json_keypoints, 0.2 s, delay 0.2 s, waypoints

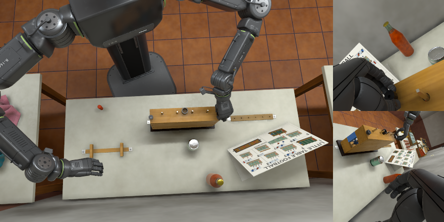R 504 -321 995, 34 -1 -94, 2 100 0, 50, tips 12 8 104, 18 70 106, 4 71 106, -11 71 102, -23 73 92. L 483 246 864, 1 -1 -100, -100 10 -1, 13, tips 13 -25 105, 18 -50 105, 3 -52 105, -11 -45 102, -23 -47 92. Base. Camera 597 -49 1946, -20 8 -98, 39 92 0
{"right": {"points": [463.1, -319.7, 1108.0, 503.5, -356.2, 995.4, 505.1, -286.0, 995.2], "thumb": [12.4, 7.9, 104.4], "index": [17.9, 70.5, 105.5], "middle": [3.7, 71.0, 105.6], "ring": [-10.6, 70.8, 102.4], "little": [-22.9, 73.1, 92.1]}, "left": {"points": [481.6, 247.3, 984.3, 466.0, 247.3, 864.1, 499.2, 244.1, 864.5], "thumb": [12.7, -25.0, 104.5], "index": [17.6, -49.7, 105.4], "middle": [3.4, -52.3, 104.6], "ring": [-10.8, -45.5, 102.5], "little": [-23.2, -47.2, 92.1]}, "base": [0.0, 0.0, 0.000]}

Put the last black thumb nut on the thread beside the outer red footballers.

{"right": {"points": [463.3, -318.6, 1108.3, 503.4, -355.1, 995.7, 505.4, -285.3, 995.4], "index": [17.8, 70.1, 105.4], "middle": [3.7, 71.1, 105.6], "ring": [-10.6, 70.6, 102.4], "little": [-22.9, 73.0, 92.1]}, "left": {"points": [481.2, 246.8, 982.7, 476.8, 254.9, 862.6, 486.0, 236.1, 862.8], "thumb": [13.8, -38.5, 100.0], "index": [17.6, -42.8, 102.4], "middle": [3.4, -47.2, 102.6], "little": [-23.1, -47.2, 92.1]}, "base": [-0.1, 0.2, 0.000]}
